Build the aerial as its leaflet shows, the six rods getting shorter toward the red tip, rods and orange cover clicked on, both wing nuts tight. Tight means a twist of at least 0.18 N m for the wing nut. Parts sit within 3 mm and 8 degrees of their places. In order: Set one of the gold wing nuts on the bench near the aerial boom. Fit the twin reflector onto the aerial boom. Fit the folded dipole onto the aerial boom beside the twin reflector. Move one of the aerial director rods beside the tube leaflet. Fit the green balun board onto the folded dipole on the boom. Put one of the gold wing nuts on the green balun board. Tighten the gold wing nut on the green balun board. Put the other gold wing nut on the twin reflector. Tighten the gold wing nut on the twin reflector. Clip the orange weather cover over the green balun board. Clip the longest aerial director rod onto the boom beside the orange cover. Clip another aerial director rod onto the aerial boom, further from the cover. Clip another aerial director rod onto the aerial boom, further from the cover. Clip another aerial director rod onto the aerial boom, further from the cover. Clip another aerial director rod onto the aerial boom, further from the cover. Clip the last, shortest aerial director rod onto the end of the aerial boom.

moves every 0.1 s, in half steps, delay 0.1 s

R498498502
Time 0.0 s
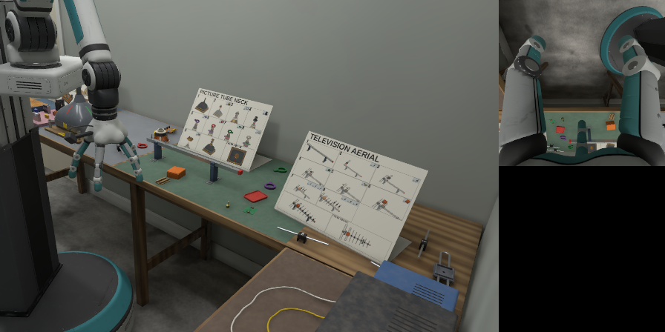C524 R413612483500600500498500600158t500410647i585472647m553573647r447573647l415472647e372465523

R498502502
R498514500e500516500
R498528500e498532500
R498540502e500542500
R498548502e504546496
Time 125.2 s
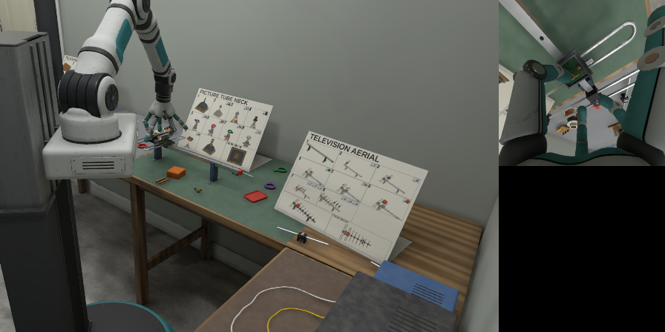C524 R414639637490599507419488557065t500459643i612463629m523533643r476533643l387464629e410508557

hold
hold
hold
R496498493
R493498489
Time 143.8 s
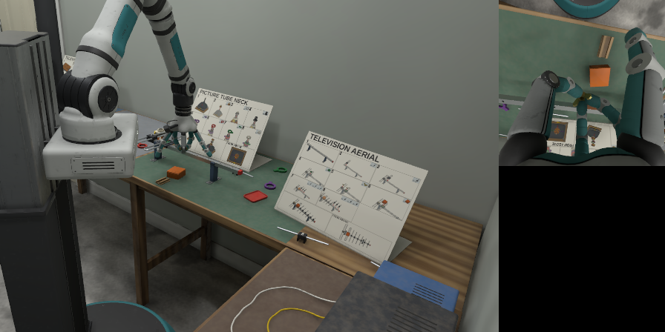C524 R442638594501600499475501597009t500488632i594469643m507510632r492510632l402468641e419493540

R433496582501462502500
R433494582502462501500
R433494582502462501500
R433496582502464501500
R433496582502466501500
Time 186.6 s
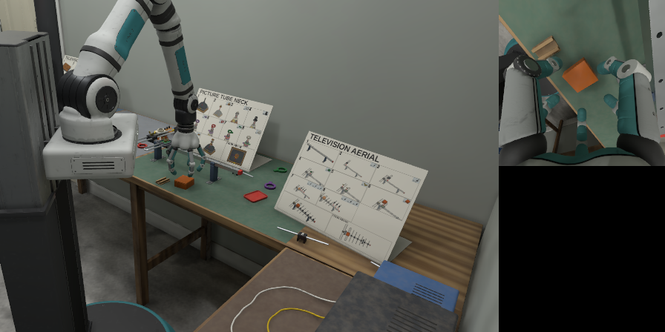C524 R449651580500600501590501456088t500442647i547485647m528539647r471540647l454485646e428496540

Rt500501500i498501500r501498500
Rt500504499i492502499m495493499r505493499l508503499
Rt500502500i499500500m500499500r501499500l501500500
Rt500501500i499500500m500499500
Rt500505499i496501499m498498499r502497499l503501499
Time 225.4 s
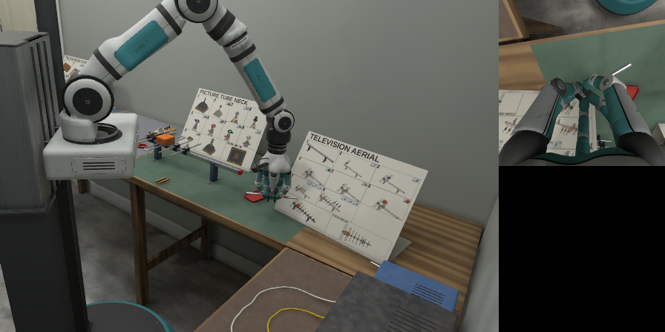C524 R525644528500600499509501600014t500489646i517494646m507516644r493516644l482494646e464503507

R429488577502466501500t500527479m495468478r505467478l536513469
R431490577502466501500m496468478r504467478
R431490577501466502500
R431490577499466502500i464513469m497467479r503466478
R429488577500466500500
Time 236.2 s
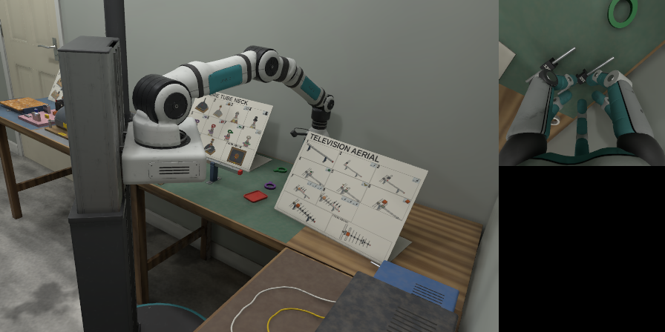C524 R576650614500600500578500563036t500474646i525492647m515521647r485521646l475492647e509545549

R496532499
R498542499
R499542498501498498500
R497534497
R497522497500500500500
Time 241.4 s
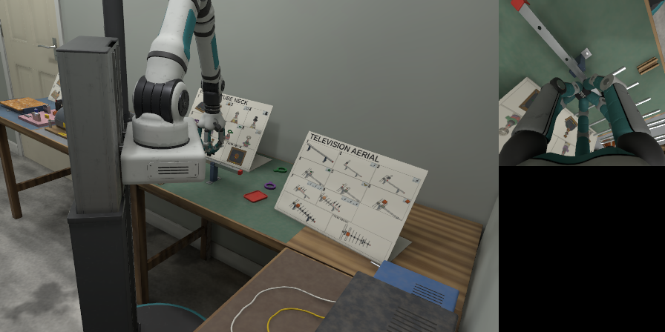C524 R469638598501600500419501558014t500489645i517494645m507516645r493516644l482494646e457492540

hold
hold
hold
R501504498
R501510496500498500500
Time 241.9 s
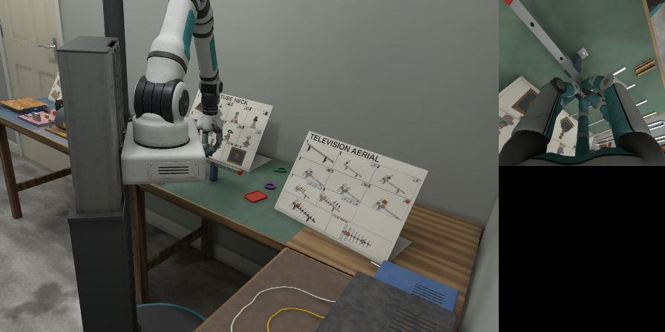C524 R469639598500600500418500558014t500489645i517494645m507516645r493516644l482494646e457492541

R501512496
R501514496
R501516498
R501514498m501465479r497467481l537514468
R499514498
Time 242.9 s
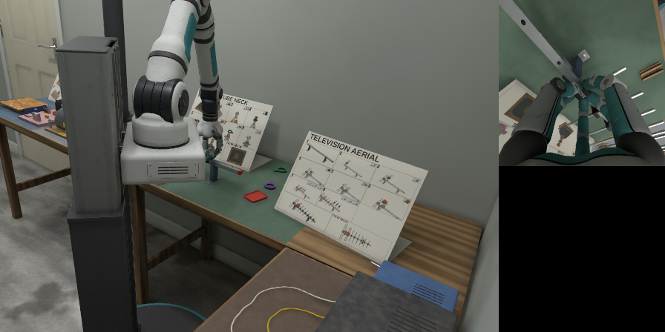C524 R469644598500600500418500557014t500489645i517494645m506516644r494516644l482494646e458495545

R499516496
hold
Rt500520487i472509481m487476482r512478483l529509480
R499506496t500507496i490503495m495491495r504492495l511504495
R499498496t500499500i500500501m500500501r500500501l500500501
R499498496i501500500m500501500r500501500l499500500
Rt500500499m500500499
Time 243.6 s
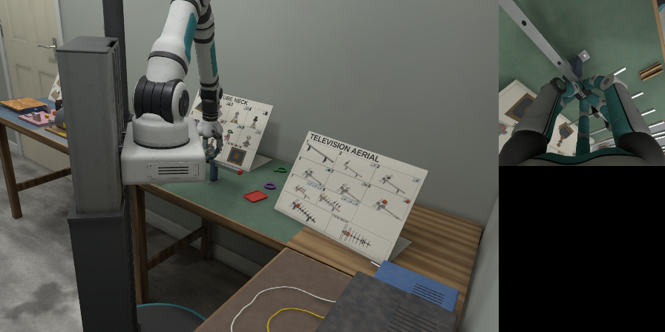C524 R469644598500600500418500557017t500488646i518494646m506517645r493517644l481494647e458495544

Rt500500499i500500499m500500499r500500499l500500499
Rt500498499i502500499m502501499r499501499l498500499
Rt500492500i505499500m505503500r495503500l496499499
Rt500490501i507498501m508504501r492504502l495499500
R501498498t500492501m508503501r492504502l496499500
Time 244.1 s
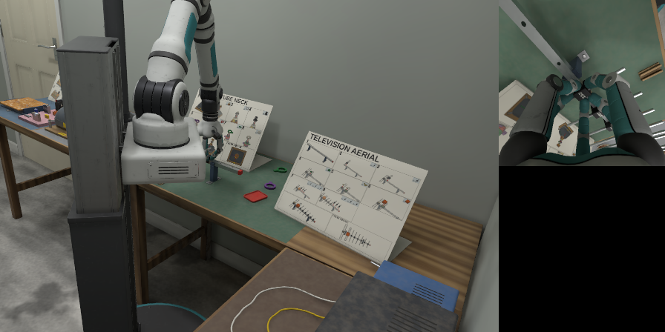C524 R469644598500600500418500557028t500480646i522493645m511521645r489521644l476492646e458495544

Ri503499501m504501502r495502502l498499501
Ri499500500m501499501r499500501l501500500
Rm499498501r500498501l503501501
Ri497501500m498497500r501497500l503501500
Rr502497500
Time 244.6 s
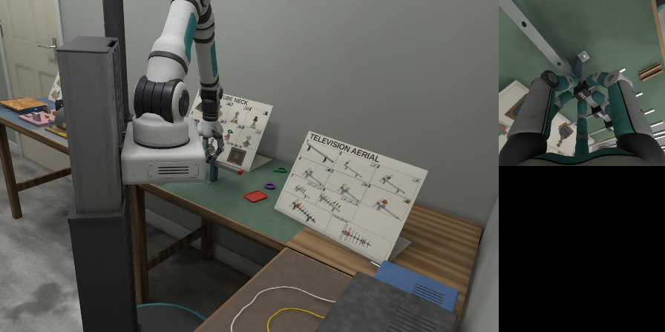C524 R469644598500600500418500557034t500476646i524492646m514521647r484521647l476492647e458495544

Rm499498500
Rm500499500
hold
hold
R501500498
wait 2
Rr500499500
R502484499
R509462498500502500500
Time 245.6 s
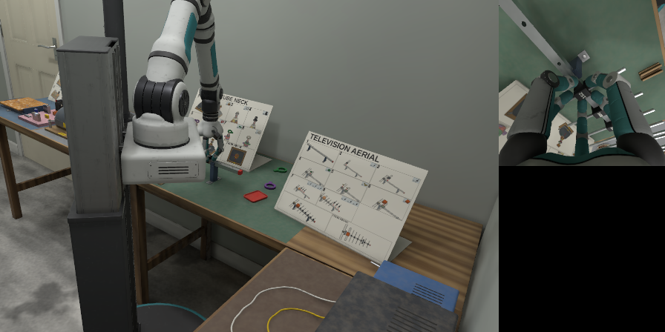C524 R469643598500600500418500557032t500476646i522493646m514520647r486520647l477493647e458495543

R534460498500514500500
R572480497500530500500
R599498499500544500500
R605506498500552500500
R606508496500556500500t500498500i502499500m501502500r499502500l498499500
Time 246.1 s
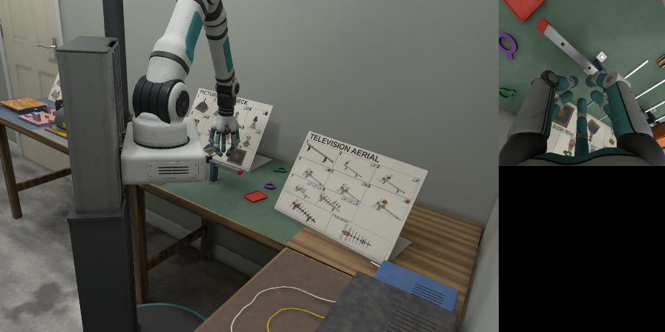C524 R490639598499600500440500580031t500476646i522493646m514519647r486519647l477493647e467494541

R606508496501562498500
R606508496501564498500
R605508498501566498500m501501500r499501500l499500500
R603508498501568498500
R604508496500568500500
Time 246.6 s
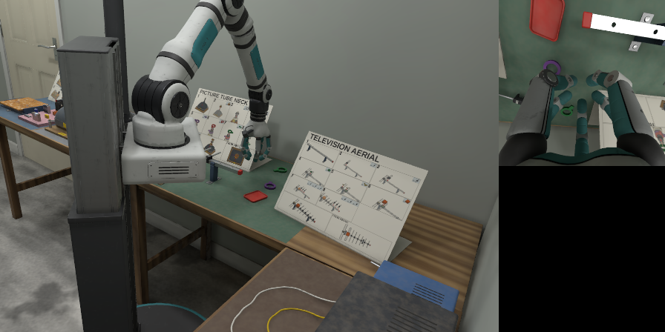C524 R516641597499600500492500600035t500475646i524492646m515521647r485521647l475492647e480500541

R604506496500568500500
R604506496501566498500
R603508498499564498500
R603508498499560498500
R603508498501556498500
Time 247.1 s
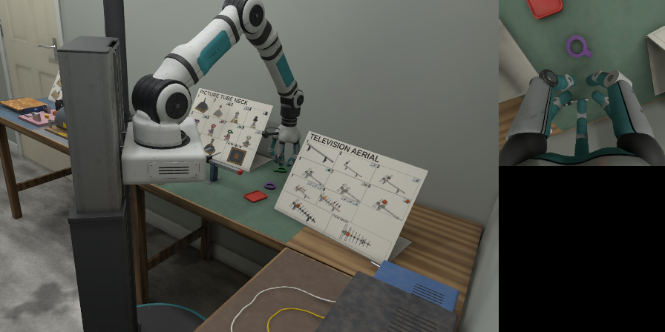C524 R549644597500600499558501582036t500475646i524492646m515521647r485521647l475492647e497513542

R604506496502552499500
R589512496501540498500
R563522498501526498500
R534522500501516498500
R513512498
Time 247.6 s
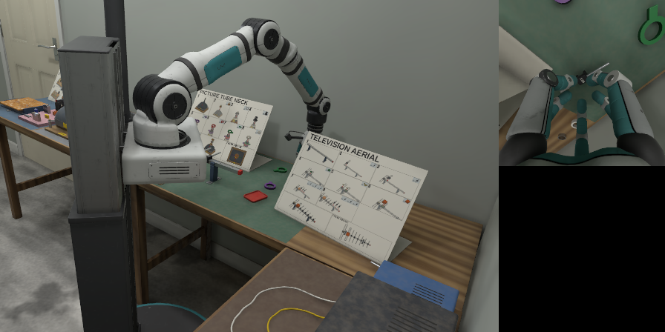C524 R570649596500600500582501558036t500475646i524492646m515521647r485521647l475492647e508527542

hold
hold
hold
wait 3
R497496497
hold
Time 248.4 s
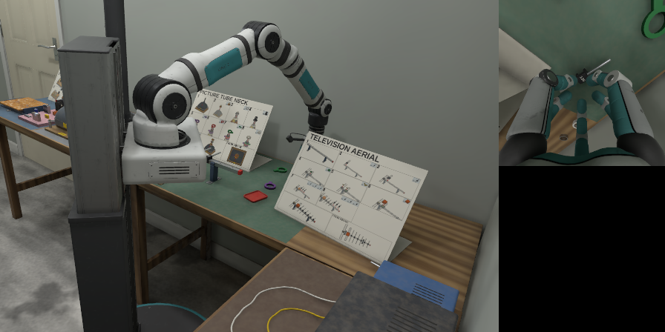C524 R570650596500600500582500557036t500475646i524492646m515521647r485521647l475492647e508527542

hold
hold
R496516499
R496534499
R496542499
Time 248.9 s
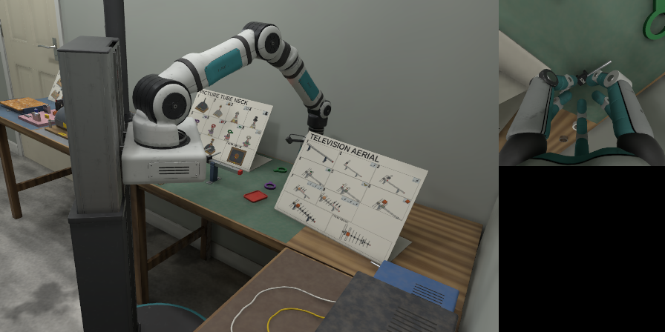C524 R570654596500600500582500558036t500475646i524492646m515521647r485521647l475492647e508529543

R499540498
R499534498
R499524498
R499512498
hold
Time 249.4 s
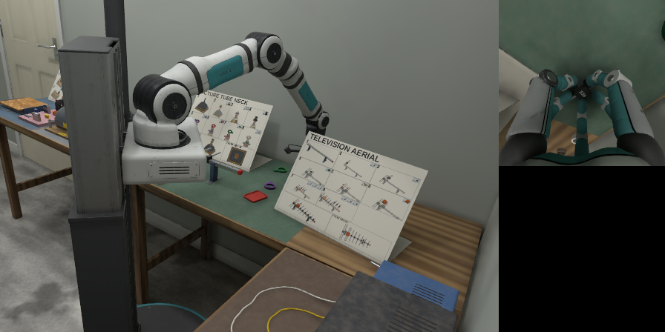C524 R570662596500600500582500558036t500475646i524492646m515521647r485521647l475492647e510535544

hold
Rt500501500i499501500m499498500r501498500l502500500
Rt500504500i496502500m497496500r503496500l505501500
Rm497496500r503496500
Rt500504501i496501500m497496500r503496500l505502500
Rt500504501i495501500m499499500l505502500
Rt500504500i495502500r500500499l505502499
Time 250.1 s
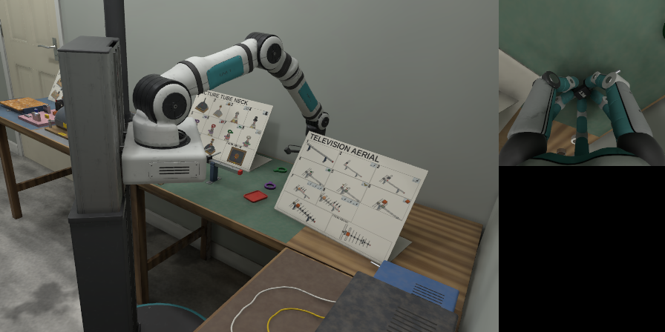C524 R570662596500600500582500558028t500478646i521493647m513518647r487518647l479493647e510535544

Rt500506500i495502500r500500499l501501499
Rt500506500i500501499
Rt500505500m500499499
Rt500506500
Rt500506500
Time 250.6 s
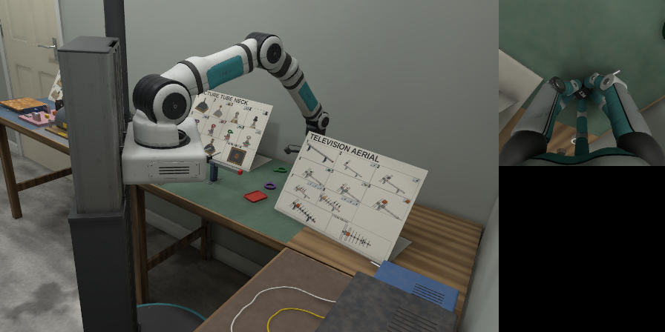C524 R570662596500600500582500558024t500486647i520493647m513519647r487519647l480493647e510535544

Rt500505497i492503496m495492496r505493496l508503496
Rt500515489i477507486m485479485r514480486l523508486
Rt500524480i466511474m478469473r521470474l534511474
Rt500527479i464512471m479468472r520469473l536512471
Rm486470476r513471477
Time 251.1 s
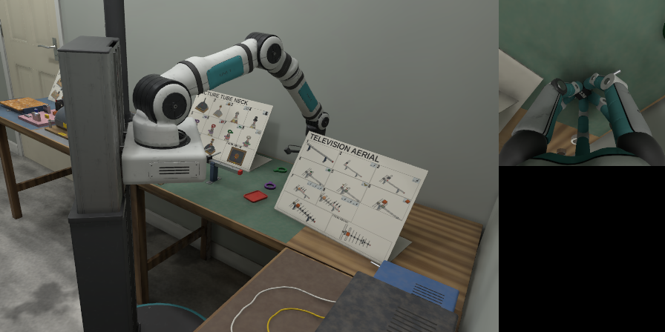C524 R570662596500600500582500558015t500489646i518494645m506516644r494516644l482494645e510535544

Rr513470477
Rm487469476r512470477
Rm488469476
R496494499
R490472497500496500500t500526479m489468476r511469477
R476450497500486500500
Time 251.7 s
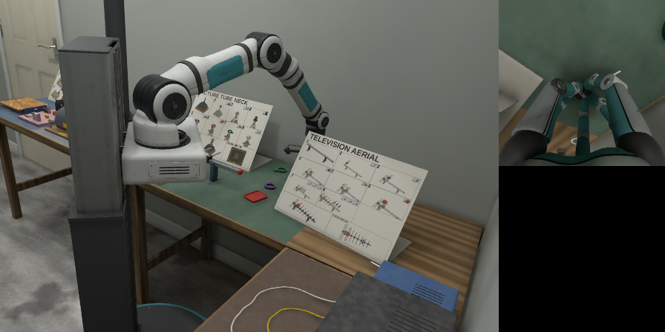C524 R569661596500600500582500558014t500489646i517494645m506516644r494516644l482494645e510535544

R444450493500470500500t500527479m490468476r510469477l536512471
R411460490500454500500
R397466490500442500500i465512471m491468477r509468478
R395470489499434502500
R395474489499430502500m492467477r508468478l536512470
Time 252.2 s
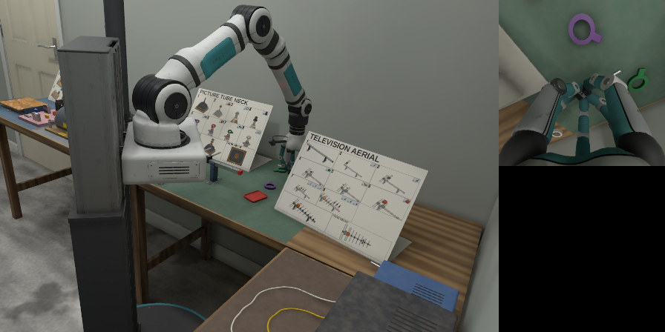C524 R546649595500600500546500589014t500489646i517494645m507516644r494516644l482494645e497513542

R397476490500430500500
R401476489500430500500m493467478r506468478
R401476489499428502500
R400476491499428502500
R400476491500430500500i465513471m494467478r505467478l536513470
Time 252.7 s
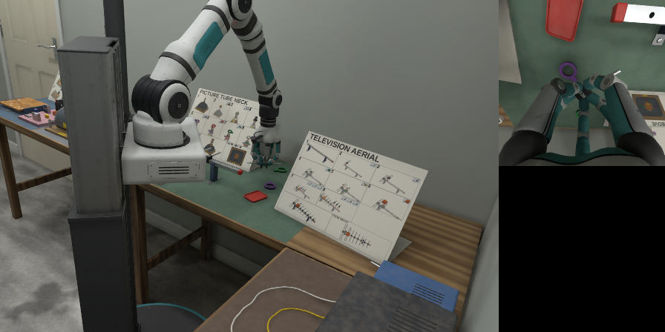C524 R518643592500600501479500598014t500489646i517494645m507516644r493516644l482494645e482500540

R397474490500430500500
R395474489499432502500m495466478r504467478l535513470
R393476488498438501500
R398480490499446502500
R417494492499460502500t500527478m497466478r503467479
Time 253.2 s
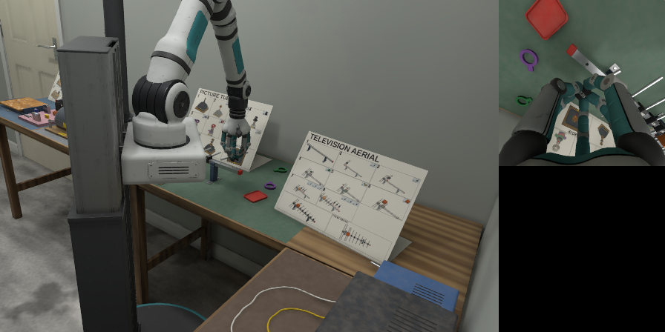C524 R492637590501600500429500571014t500489646i517494645m507516645r493516644l482494645e469492537

R442506493500474500500
R470508495m498466478r502466479l535514470
R492504498499498502500
Rt500528478i465514471m498466479r501466479
hold
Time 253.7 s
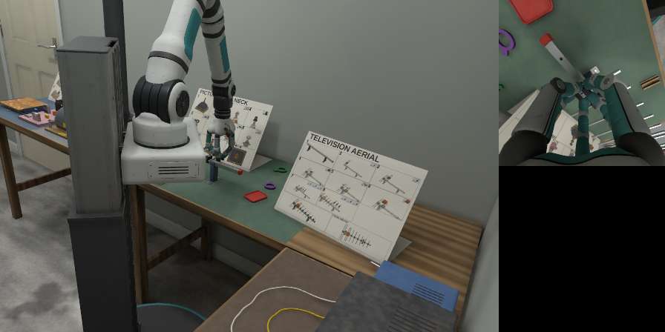C524 R481639589500600500418500558014t500488646i517494645m507515645r493516644l482494645e463490536

R501498498502500501500m499466479r500466479
hold
Rm500465479r499466480
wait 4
R501500498
hold
hold
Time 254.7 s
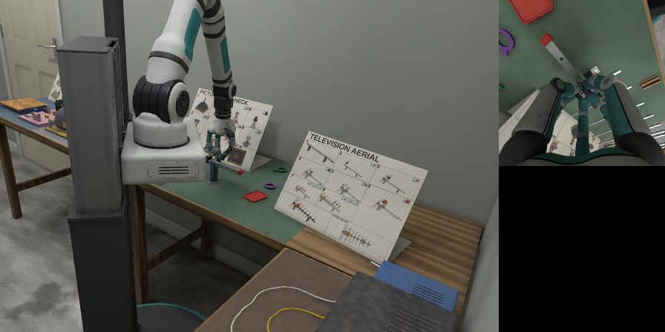C524 R481639589500600500418500558014t500488646i517494645m507515645r493515644l482494645e463490536

hold
R501504498
R501512496
R501518498
R499518498
R499518498
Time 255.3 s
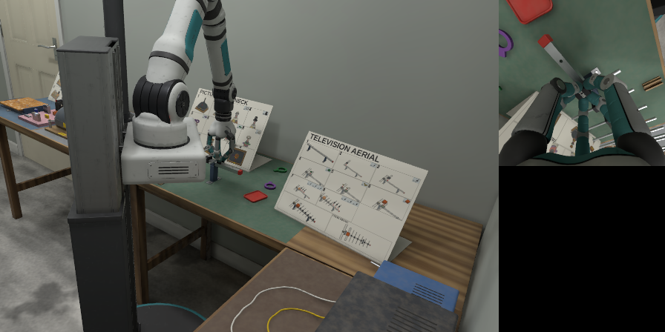C524 R482642589500600500418500558014t500488646i517494645m507515645r493515644l482494645e464493539

R499516498
R501516498
R501516496
R501516496t500526480i465512472m482470473r517471474l535512472
R501516496
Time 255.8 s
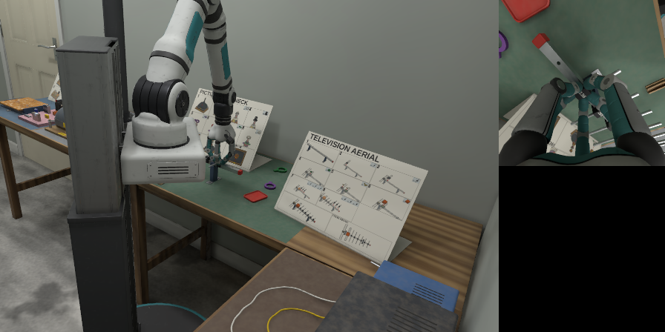C524 R481645590500600501418499558014t500488646i517494645m508515645r493516644l482494645e465494541

hold
hold
R499506496t500514491i480506488m491483488r509484489l520507488
R499498496t500499500i499500500m500499500r500499500l501500500
R499496496i501500500m501500500r499500500l500499500
hold
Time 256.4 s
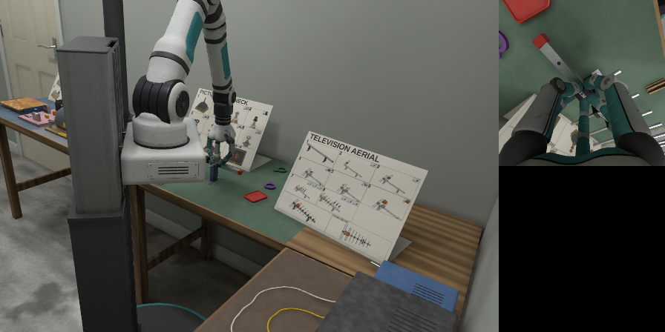C524 R482644590500600500418500558017t500487646i519493646m507517645r493517645l481493646e465493540

Rt500500499m500500499r500500499l500500499
Ri500500499m500500499r500500499l500500499
Rt500496499i504499499m502502499r498502499l497499499
Rm503502499r498502499l497499499
R501498498i504499500r498502499l497499499
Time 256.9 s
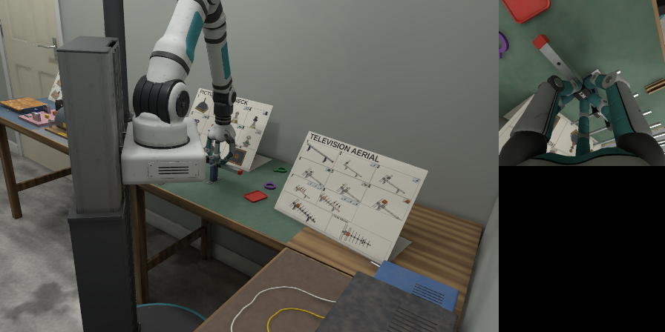C524 R482644589500600500418500558022t500485645i521493645m508520644r492520644l478493645e465493540

Ri501500500m502501500r499501500l499500500
Ri499500501m500500501l501500501
Rt500497501m501500501r499499501
Rt500495501m502499502r497499502
Ri499500501m503499502l501501501
R501494498t500496501i500500501m502498501r498498502
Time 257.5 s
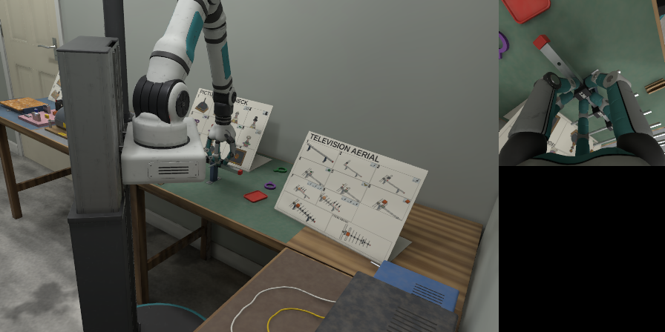C524 R482644589500600500418500558029t500479646i522492646m511520646r488520645l478492646e465493540

R501474496t500498501
R508454488500504500500
R534464462500524500500m500499500r500499500
R559486436500546500500t500498500i502500500m502501500r498501500l498499500
R573498426500558500500m502502500r498502500l497499500
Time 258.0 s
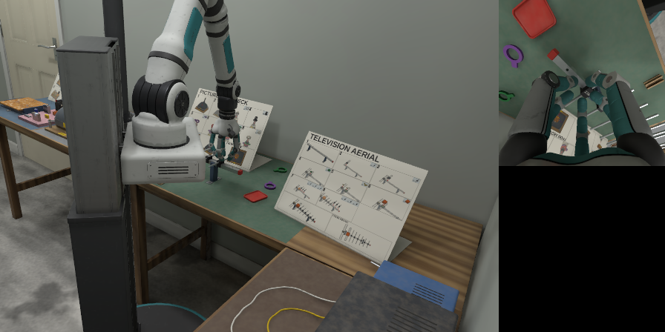C524 R487637584500600500427500568030t500477647i522492647m513519646r487519647l478493647e465489534

R573500424498564499500t500498500r498502500
R568500427498568499500
R565500432500568500500i501500500
R562500433501568498500
R560500434499568498500
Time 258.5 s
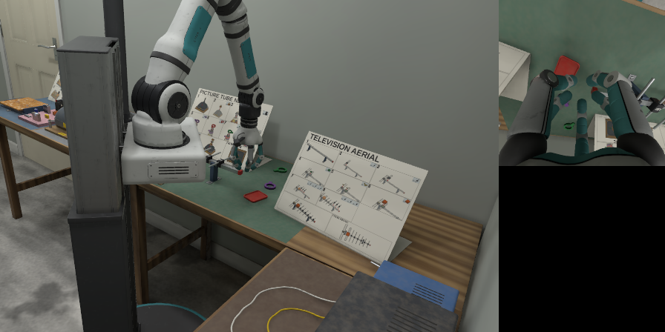C524 R506638564499600501481499598035t500474647i524492647m515521646r485521647l475492647e474487524

R558500438498568499500
R557500442498570499500
R555500443498570499500
R551498442500568500500
R551498442501568498500
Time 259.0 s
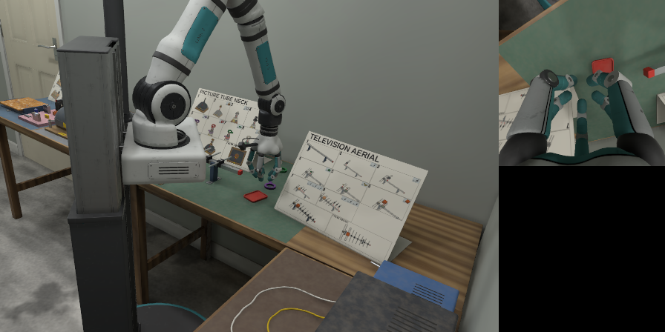C524 R524638546499600501553500585035t500474647i525492647m515521646r485521647l475492647e483487515

R550500444499568498500
R550500446498568499500
R552500447500568500500
R550500446500568500500
R550498446498568499500
